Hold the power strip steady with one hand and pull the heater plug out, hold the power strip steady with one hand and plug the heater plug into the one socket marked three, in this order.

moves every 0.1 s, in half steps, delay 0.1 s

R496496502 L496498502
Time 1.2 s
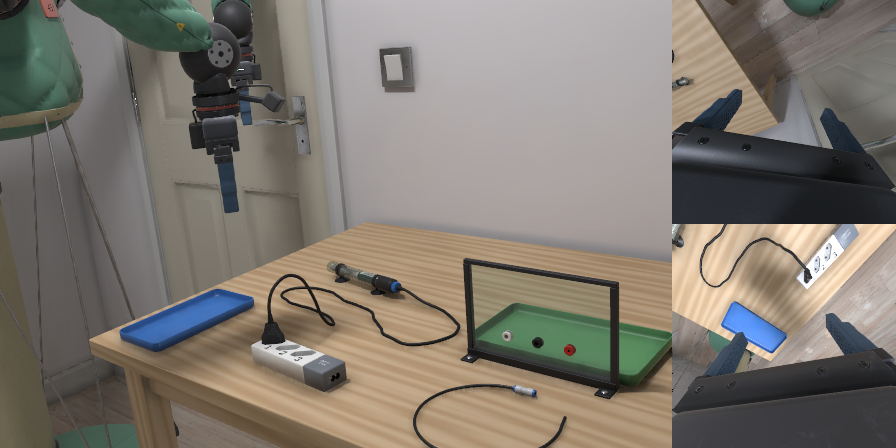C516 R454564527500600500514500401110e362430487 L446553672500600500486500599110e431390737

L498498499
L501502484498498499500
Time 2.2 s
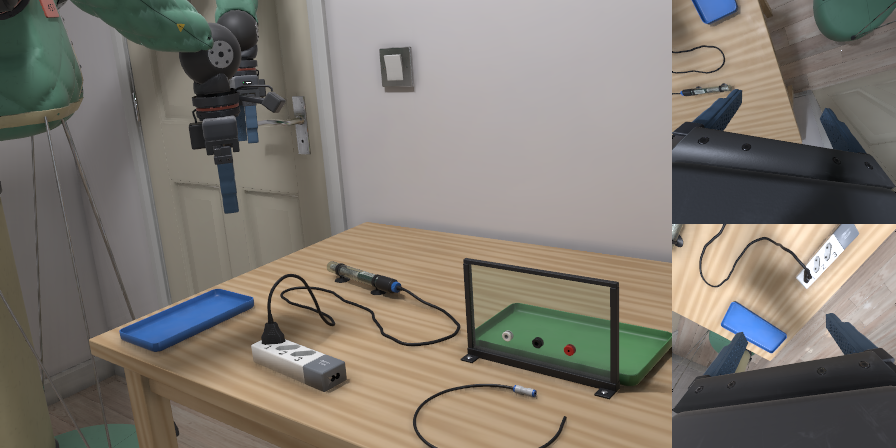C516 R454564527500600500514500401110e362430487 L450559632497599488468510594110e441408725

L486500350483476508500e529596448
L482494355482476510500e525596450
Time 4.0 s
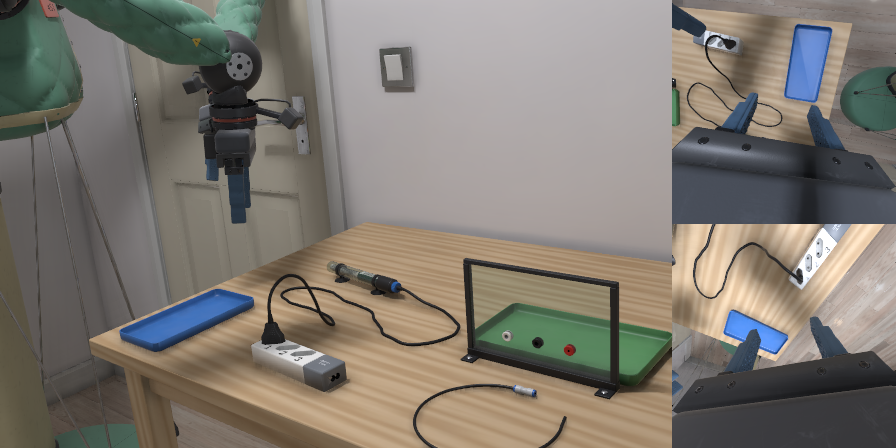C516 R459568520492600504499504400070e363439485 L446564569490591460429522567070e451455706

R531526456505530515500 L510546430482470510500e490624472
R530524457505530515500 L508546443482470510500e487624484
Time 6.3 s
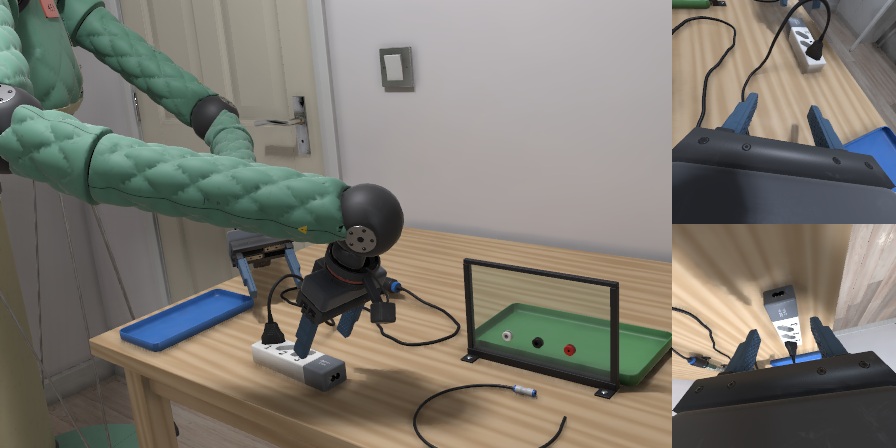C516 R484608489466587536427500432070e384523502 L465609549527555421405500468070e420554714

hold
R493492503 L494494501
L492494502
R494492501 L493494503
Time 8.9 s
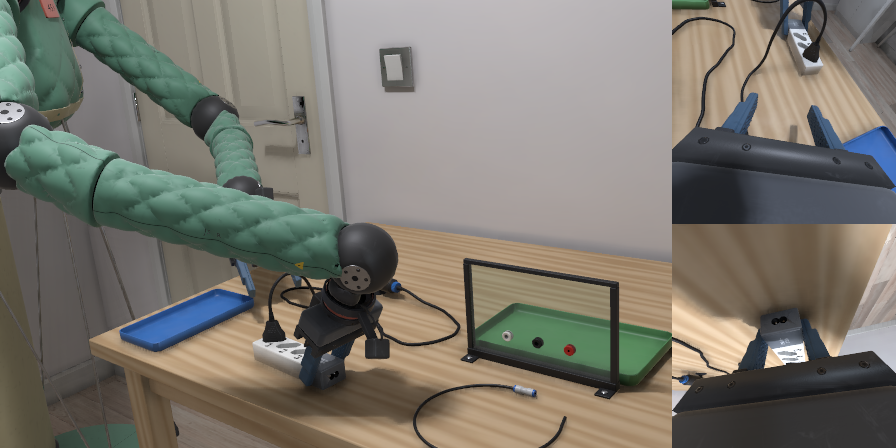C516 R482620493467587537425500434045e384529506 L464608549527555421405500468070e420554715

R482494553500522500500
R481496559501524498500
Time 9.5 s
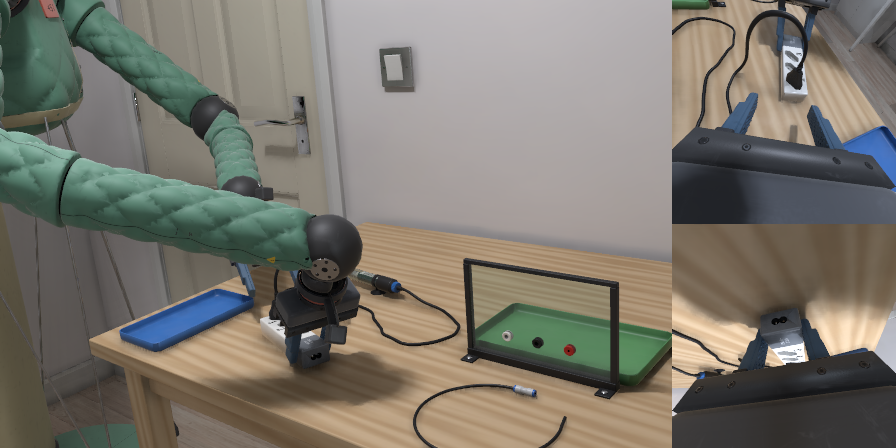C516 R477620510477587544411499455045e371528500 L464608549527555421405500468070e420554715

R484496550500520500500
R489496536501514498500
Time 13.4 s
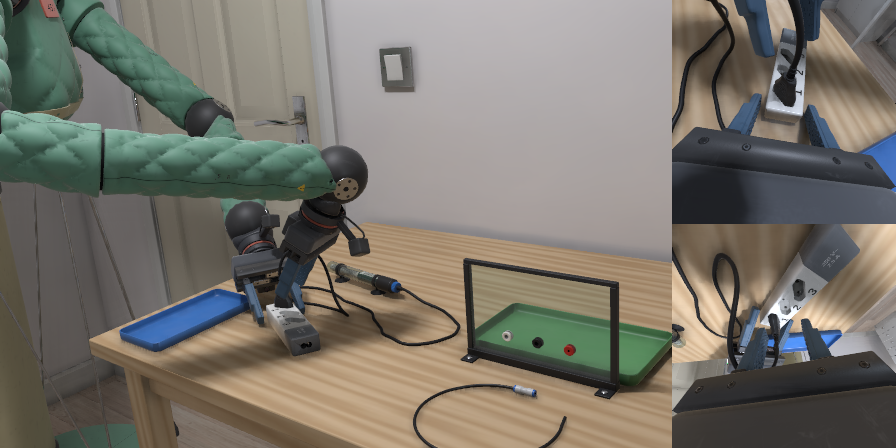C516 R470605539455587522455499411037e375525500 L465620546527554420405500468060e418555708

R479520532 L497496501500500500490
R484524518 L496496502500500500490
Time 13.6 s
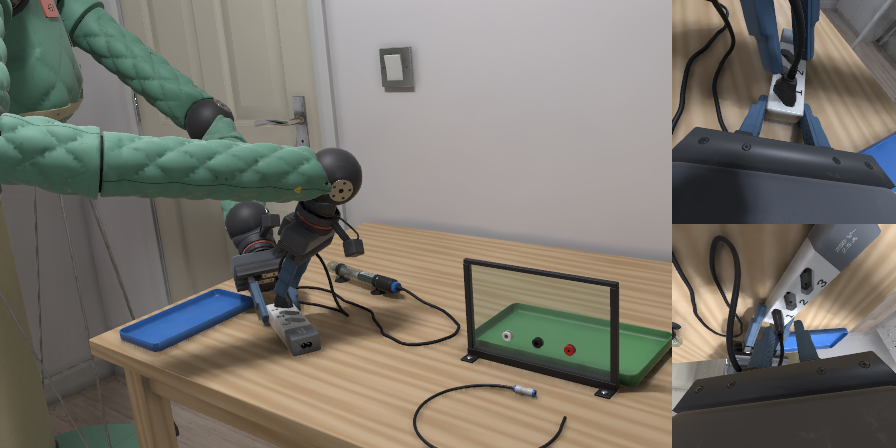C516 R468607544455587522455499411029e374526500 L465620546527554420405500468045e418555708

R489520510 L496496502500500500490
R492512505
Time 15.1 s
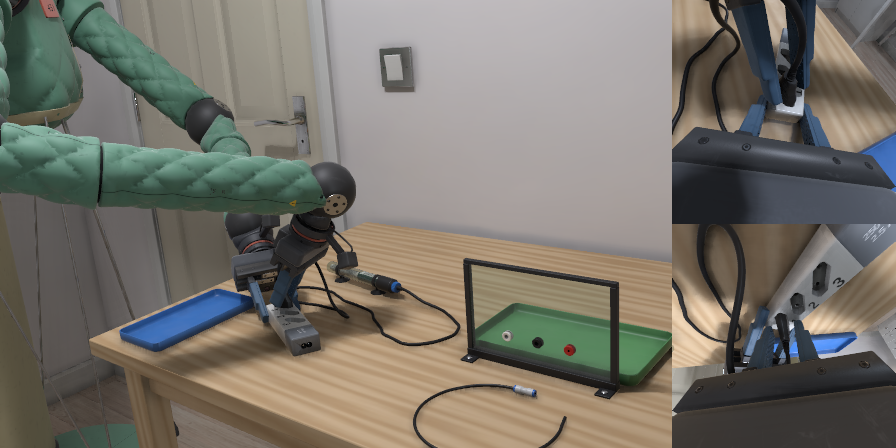C516 R466612546455587522455499411029e373529501 L465620546527554420405500468045e418555708

hold
R497496501
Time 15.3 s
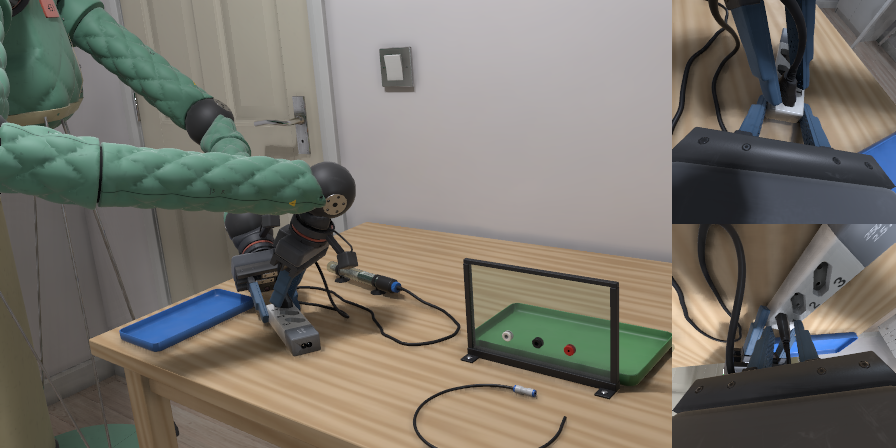C516 R466612546456587523455500411029e373529501 L465620546527554420405500468045e418555708

hold
hold
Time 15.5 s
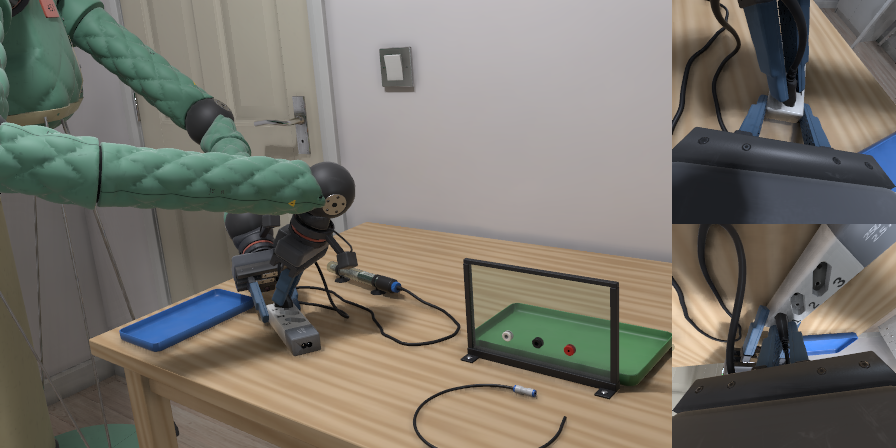C516 R466612546456587523455500411013e373529501 L465620546527554420405500468045e418555708

hold
L496498502
L497504501
R497492501 L497508501
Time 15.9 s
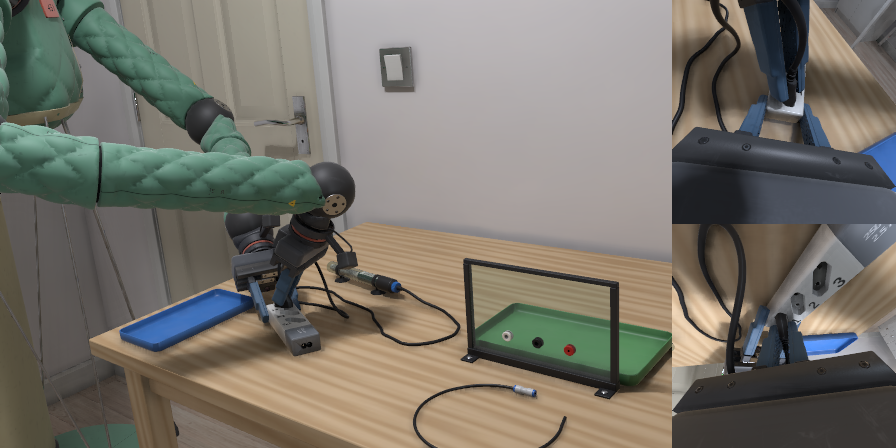C516 R466612546456587523455500411013e373529501 L466620546527554420405500468045e418555708

R499486502 L497510501
R499480502 L497512501
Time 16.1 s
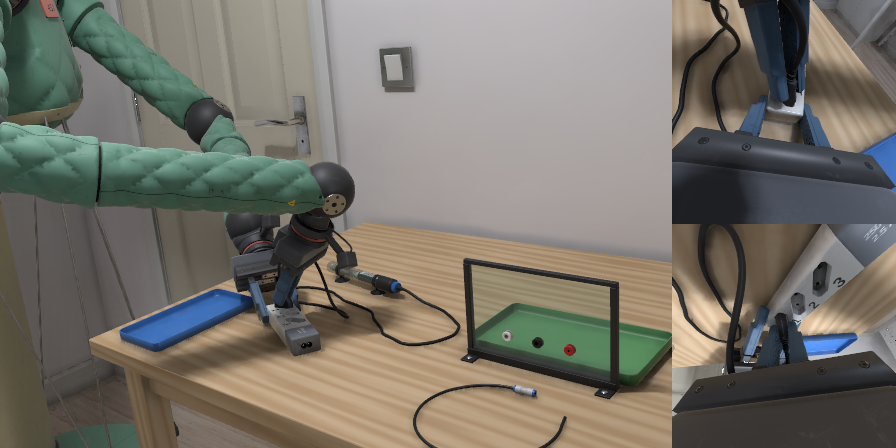C516 R466612546456587522455500411013e373528501 L466620546527554420405500468045e418555708

R502472501 L497514501
R501466503
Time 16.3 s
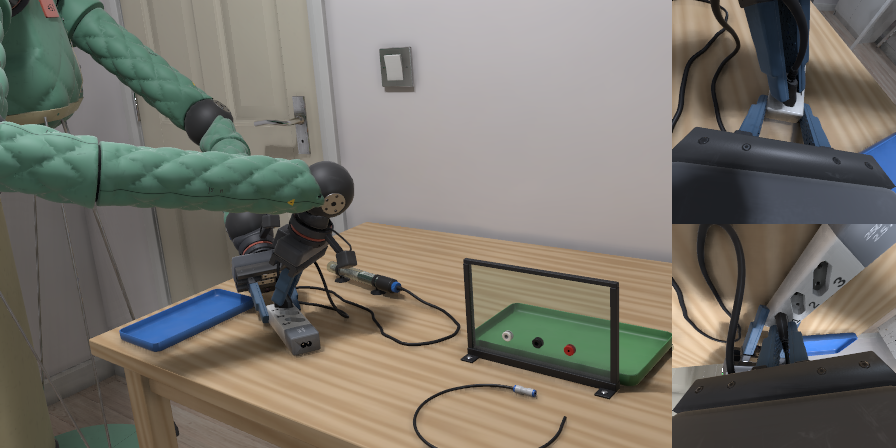C516 R466612546456587522455500411013e372528500 L466620546527553420405500468045e417555708

R501458503 L496514502
R501454503 L495510504
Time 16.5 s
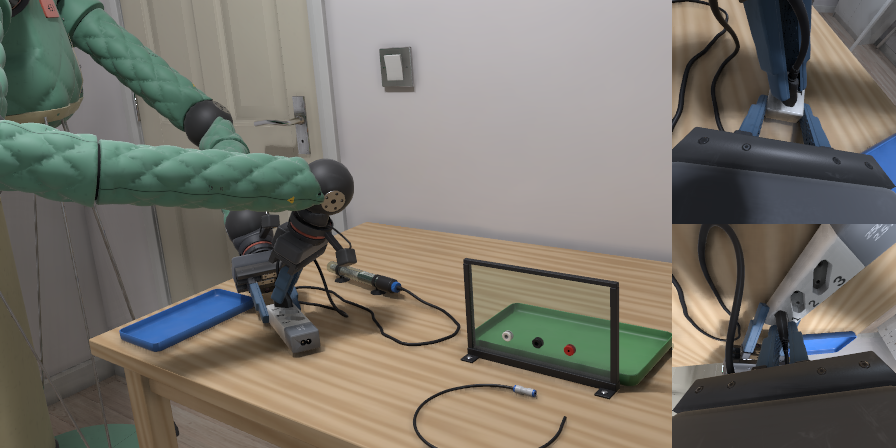C516 R466611546456587522455500411013e372527500 L466620546527552419405500468044e417556708

R500458500500500500500 L495502504503500502500
R497476501 L497500505
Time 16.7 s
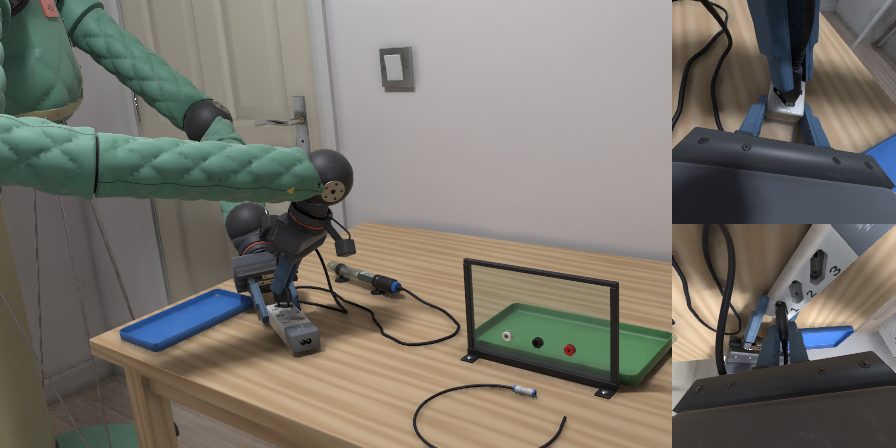C516 R466606546456587522455500411013e372525499 L466620546527554420405500468045e417555707

hold
L498498503
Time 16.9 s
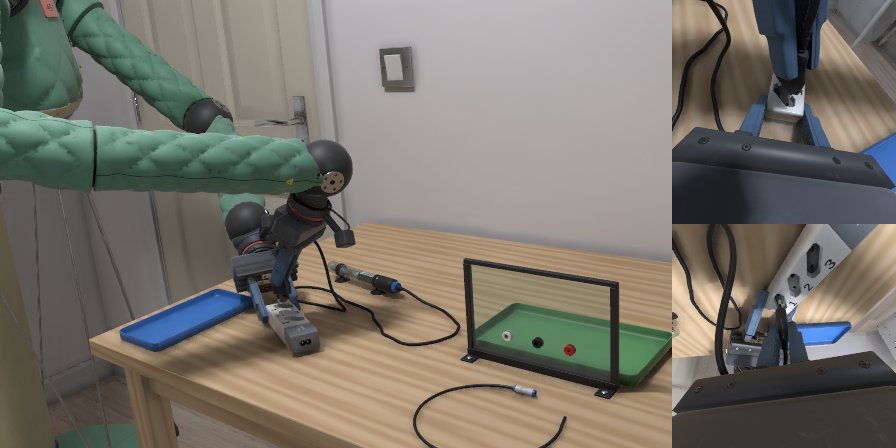C516 R466603546456587522455500411013e372524498 L465620546527554420405500468045e418555708

hold
hold
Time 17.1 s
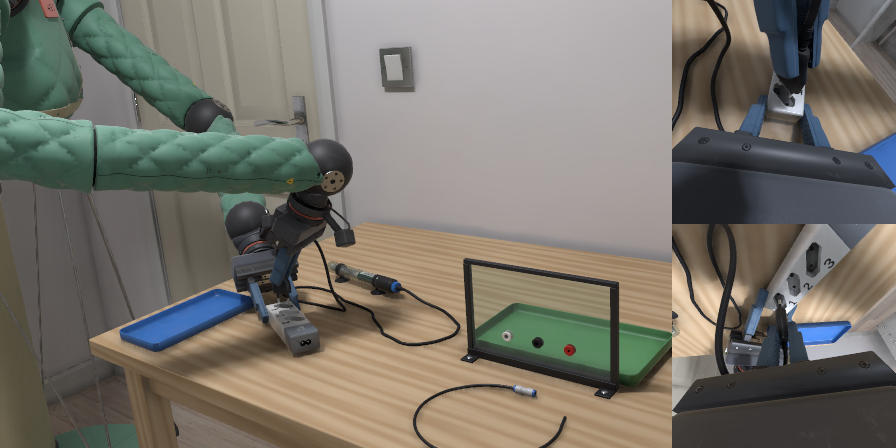C516 R466603546456587522455500411013e372524498 L465620546527554420405500468045e418555708

R506494480
R514492457502498501500
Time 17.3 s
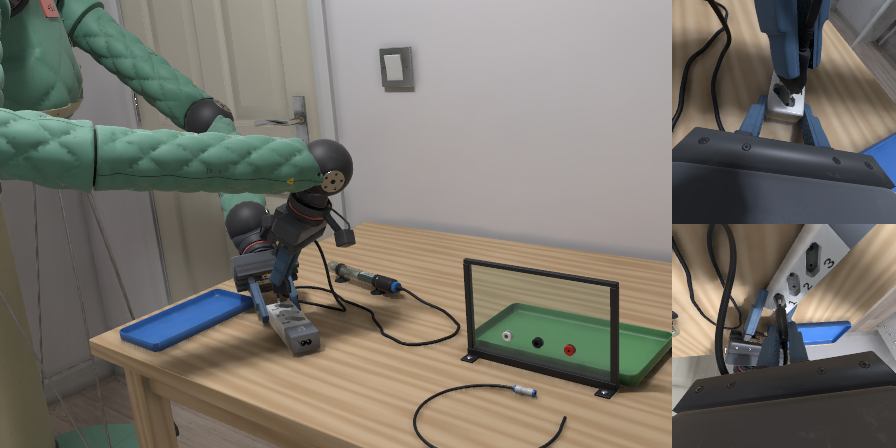C516 R466603546456587522455500411013e372524498 L466620546527554420405500468045e418555708

R518492440
R517496437499498502500
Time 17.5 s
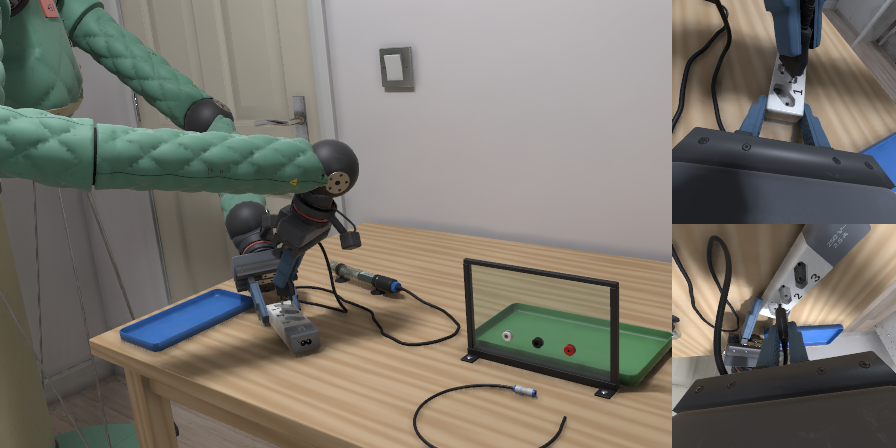C516 R468603540455586523456500410013e373523498 L466620546527554420405500468045e418555708

R514500449
R509506468500498500500
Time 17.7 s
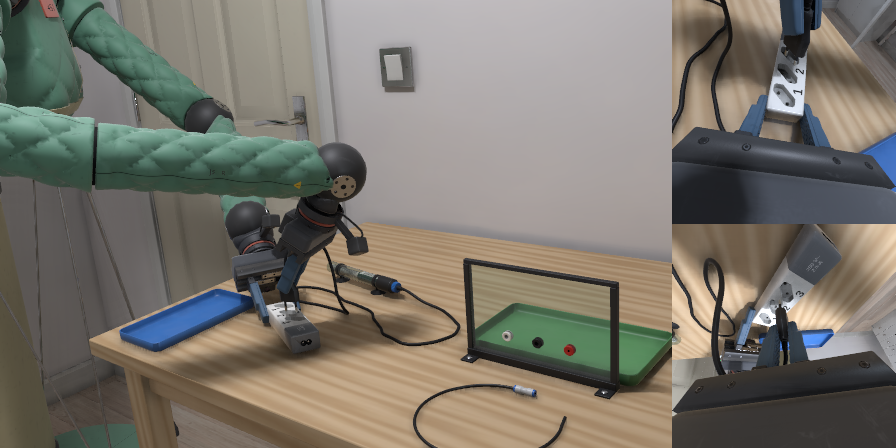C516 R470603533454586522456500410013e374523498 L466620546527554420405500468045e418555708

R502504487
hold
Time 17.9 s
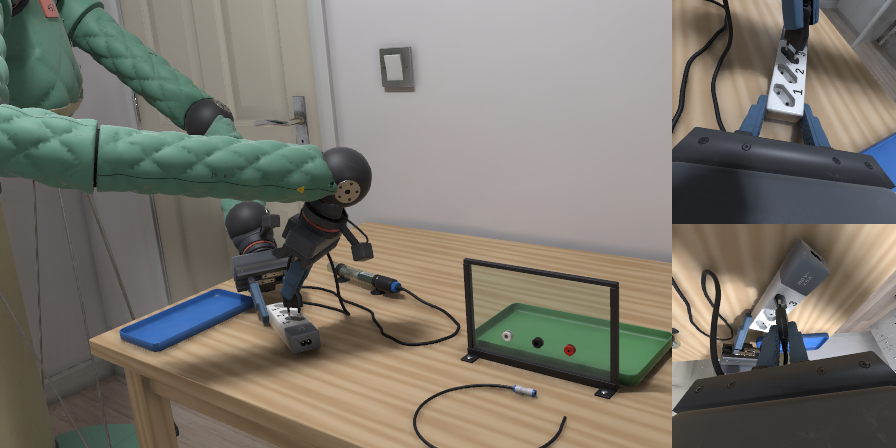C516 R471604530454586522457500410013e375523499 L466620546527554420405500468045e418555708

hold
R499498502498500499500
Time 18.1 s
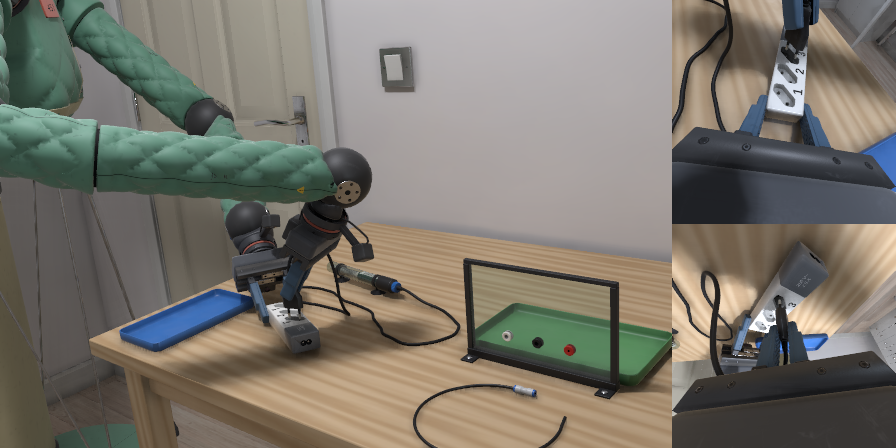C516 R471604530454586522457500410013e375523499 L466620546527554420405500468045e418555708

R500502500
R497506501498502499500
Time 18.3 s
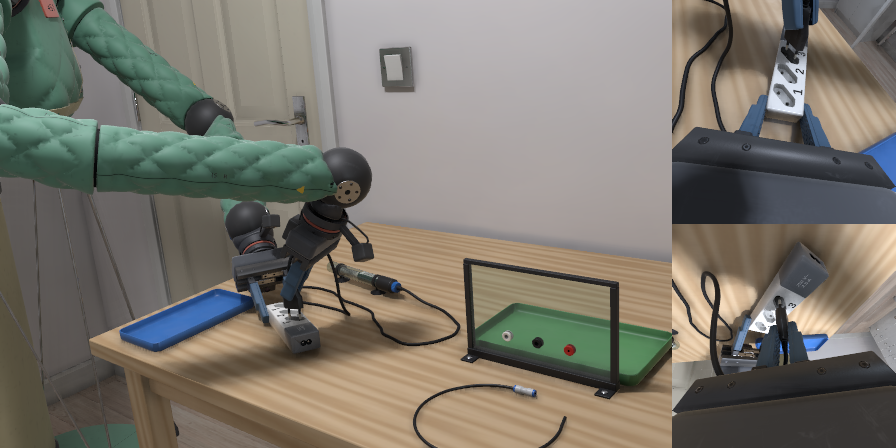C516 R471604530454586522457500410013e375523499 L466620546527554420405500468045e418555708

R497508501
R497508501
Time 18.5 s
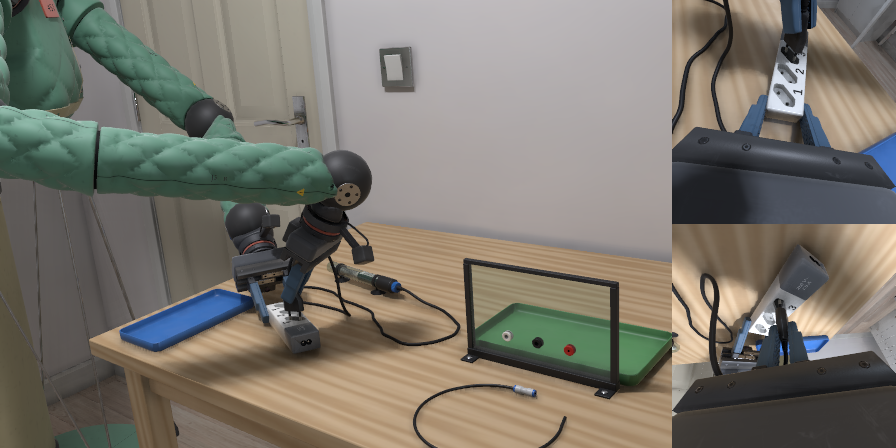C516 R471606530455586522456499410013e375523499 L466620546527554420405500468045e418555708

R498508503
R496508502
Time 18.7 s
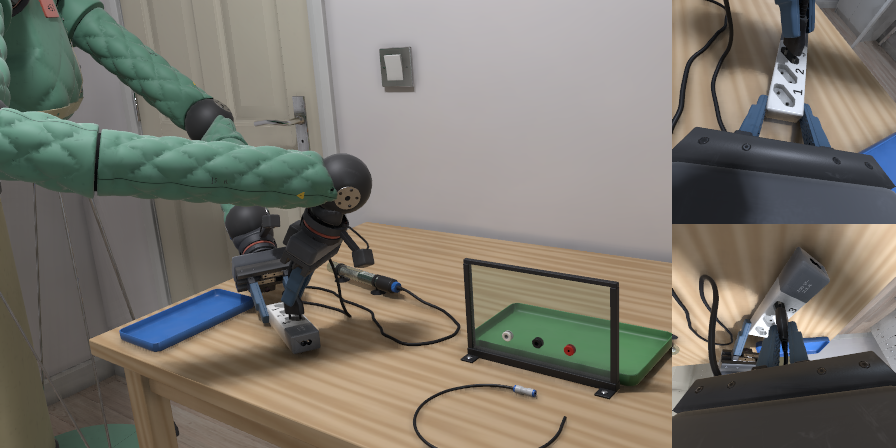C516 R471607530455586522456499410013e375524499 L466620546527555421405500468045e418555708

R496510502
R496514502
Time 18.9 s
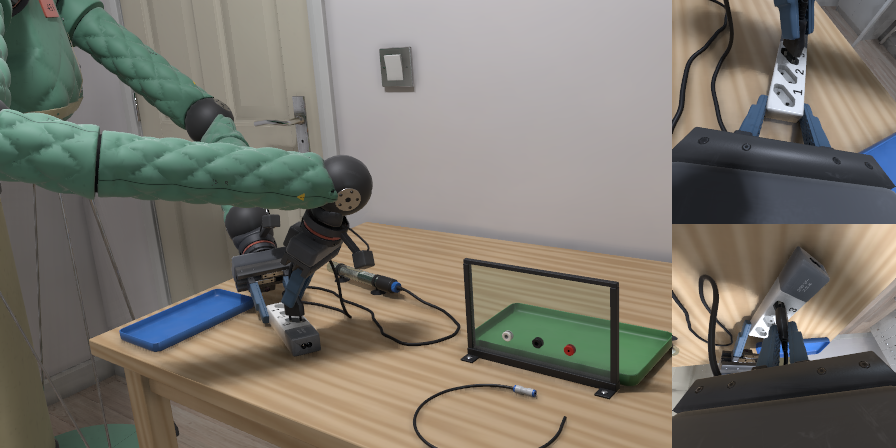C516 R471607530454586522456500410013e375524499 L466620546527555421405500468045e418555708

R496518502
R495522504
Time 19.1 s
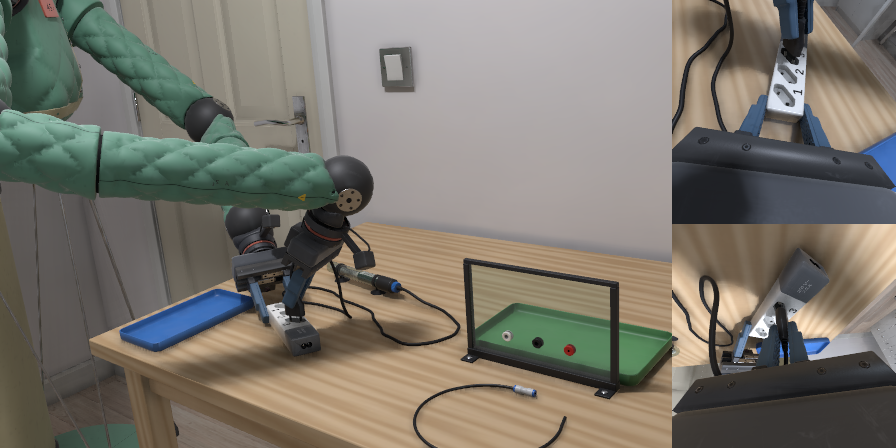C516 R472607530454586522456499410013e376525500 L466620546527555421405500468045e418555707

R499498502500500500500 L499498502500500500500
R496498502
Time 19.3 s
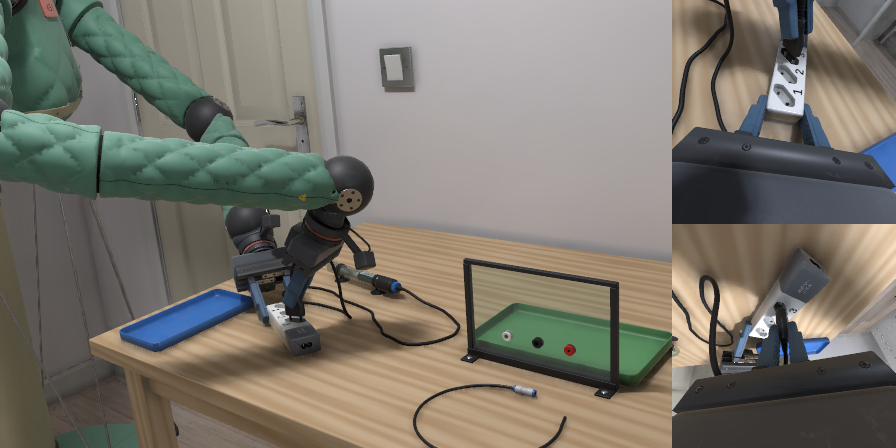C516 R472607530454586522456499410013e376525500 L466620546527555421405500468045e418554707

hold
hold
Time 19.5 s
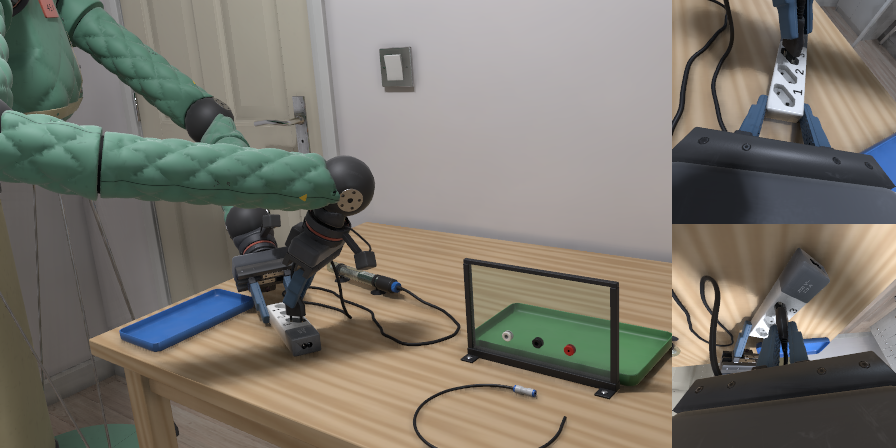C516 R472607530454586522456499410013e376525500 L466620546526555421405500468045e418554707

hold
hold
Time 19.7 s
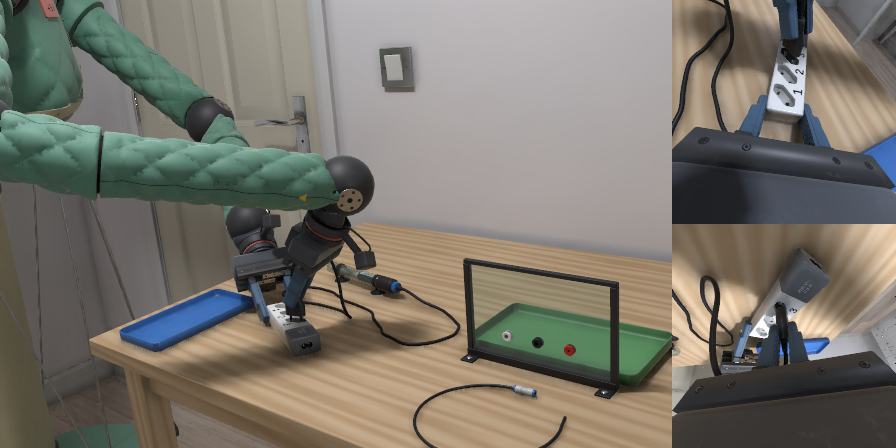C516 R472607530454586522456499410013e376525500 L466620546526555421405500468045e418554707

hold
R494494501
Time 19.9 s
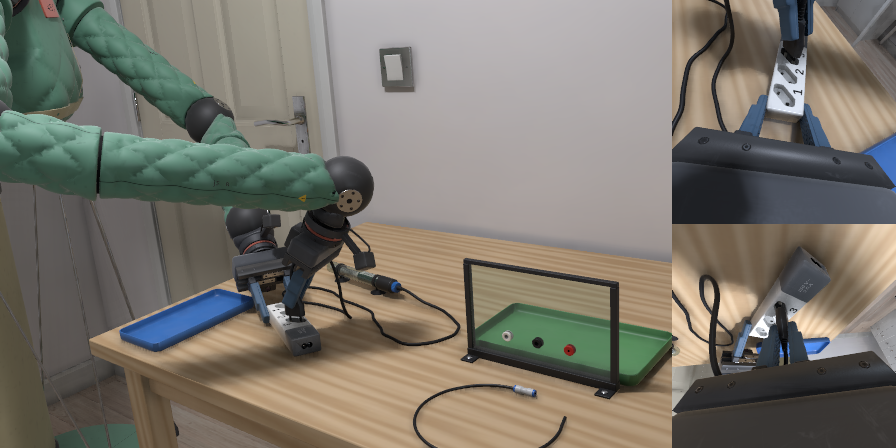C516 R472607530454586522456500410013e376525500 L466620546526555421405500468045e418554707

R496492499498500499500
R497492501
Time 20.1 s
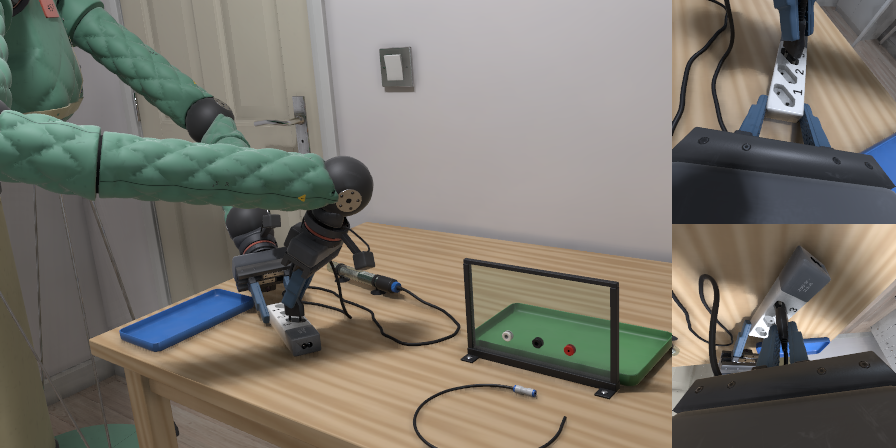C516 R471607530454586522456499410013e375525500 L466620546526555421405500468045e418554707

hold
hold
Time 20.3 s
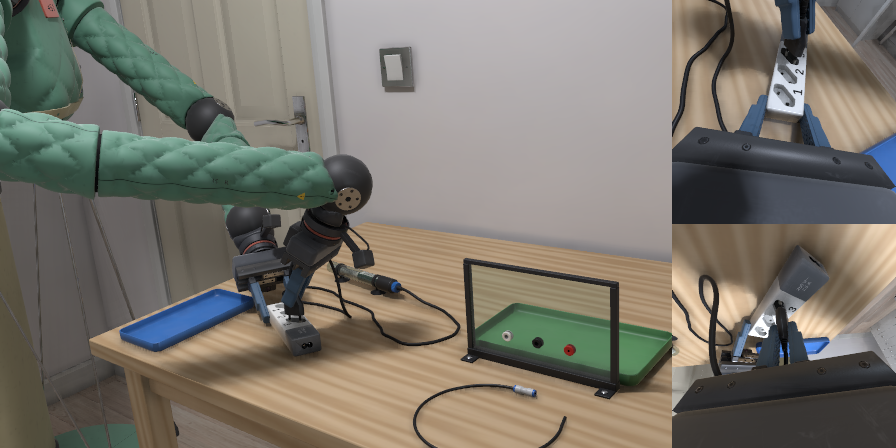C516 R471607530454586521456499410013e375524499 L466620546526555421405500468045e418554708

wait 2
R499494502503500499500
R501498503504500501500
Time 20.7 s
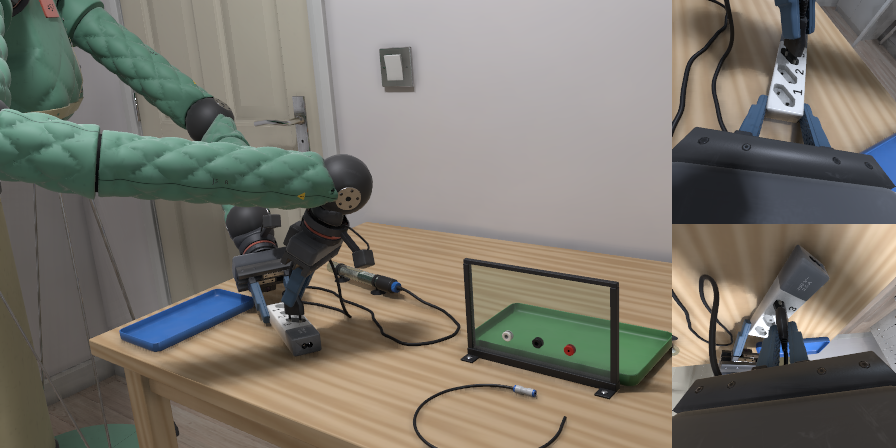C516 R471607530454586522456499410013e375524499 L466620546526555421405500468045e418554708

R499502502
R499506502
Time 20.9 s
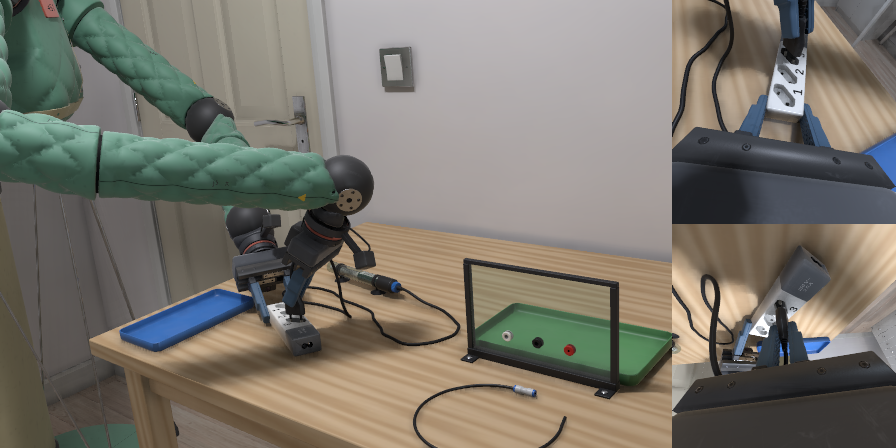C516 R472607530454586523456501410013e375525500 L466620546527555421405500468045e418554708

R499506502
R497508501
